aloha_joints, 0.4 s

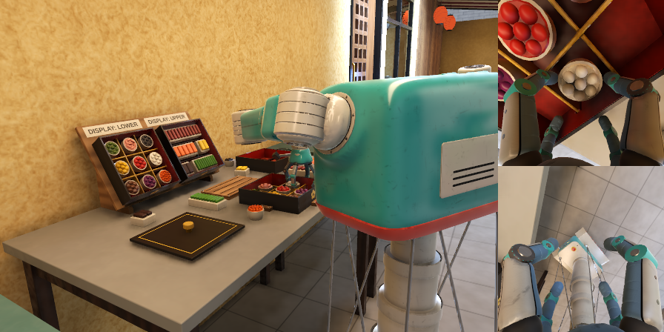R joints 77 78 -71 131 94 -83 -116, 356 -276 894, 0 -1 -100, -99 -10 0, 80, tips 0 -47 123, 47 0 123, 0 46 123, -46 0 123. L joints 84 13 -73 66 -99 86 98, 489 -23 812, -1 -1 -100, 87 50 -1, 80, tips 0 47 123, 47 0 123, 0 -46 123, -46 0 123. Torso joints 372. Base. Camera -535 688 1188, 87 -43 -24, -45 -89 -4
[1.468, 0.226, -1.278, 1.150, -1.720, 1.494, 1.715, 0.63, 0.000, 0.047, 0.123, 0.047, 0.000, 0.123, 0.000, -0.046, 0.123, -0.046, 0.000, 0.123, 1.352, 1.355, -1.239, 2.283, 1.635, -1.454, -2.025, 0.63, 0.000, -0.047, 0.123, 0.047, 0.000, 0.123, 0.000, 0.046, 0.123, -0.046, 0.000, 0.123, 0.372, 0.000, 0.000, 0.000]

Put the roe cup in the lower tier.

[1.507, 0.245, -1.252, 1.170, -1.690, 1.534, 1.724, 0.64, 0.000, 0.047, 0.123, 0.047, 0.000, 0.123, 0.000, -0.047, 0.123, -0.047, 0.000, 0.123, 1.352, 1.355, -1.239, 2.282, 1.635, -1.454, -2.025, 0.63, 0.000, -0.047, 0.123, 0.047, 0.000, 0.123, 0.000, 0.047, 0.123, -0.046, 0.000, 0.123, 0.372, 0.000, 0.000, 0.000]
